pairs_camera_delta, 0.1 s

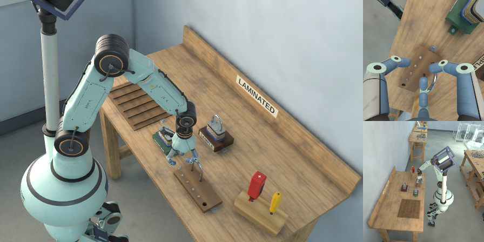R 3 152 1551, -5 70 71, 84 -36 41, 38, tips 0 -38 141, 18 10 132, -18 11 133. Base. Camera 1317, 5 -70 -71

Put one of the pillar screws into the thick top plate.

position x=+2 y=+29 z=+16 rotation rx=-0.3 ry=+0.1 rz=-0.1 grip=-9 thumb thumb_x=+0 thumb_y=+13 thumb_z=-8 index index_x=-2 index_y=-1 index_z=+0 middle middle_x=+3 middle_y=-2 middle_z=+0 | base forward=+0 left=+0 turn_left=+0.0
